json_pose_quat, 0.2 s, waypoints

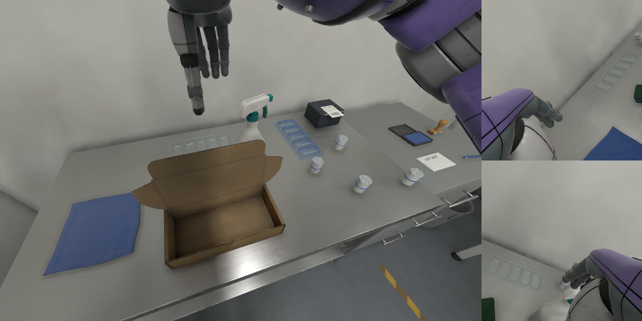R 442 56 376, 0 0 -100, 100 0 0, 96, tips 15 -12 123, 21 106 124, 4 106 125, -13 107 122. L 320 411 326, 0 0 -100, -100 0 0, 96, tips 15 12 123, 23 -106 124, 6 -106 125, -10 -40 66. Base. Head 0 47. Camera 171 0 497, 68 0 -73, 0 -100 0
{"right": {"position": [0.442, 0.056, 0.376], "rotation": [0.001, -0.707, -0.707, -0.001], "gripper": 0.096, "thumb": [0.015, -0.012, 0.123], "index": [0.021, 0.106, 0.124], "middle": [0.004, 0.106, 0.125], "ring": [-0.013, 0.107, 0.122]}, "left": {"position": [0.320, 0.411, 0.326], "rotation": [0.001, -0.707, 0.707, -0.002], "gripper": 0.096, "thumb": [0.015, 0.012, 0.123], "index": [0.023, -0.106, 0.124], "middle": [0.006, -0.106, 0.125], "ring": [-0.010, -0.040, 0.066]}, "base": [0.000, 0.000, 0.000], "head": [0.001, 0.819]}

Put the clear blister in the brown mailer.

{"left": {"position": [0.320, 0.412, 0.326], "middle": [0.005, -0.106, 0.125]}, "base": [0.010, -0.029, 0.012]}
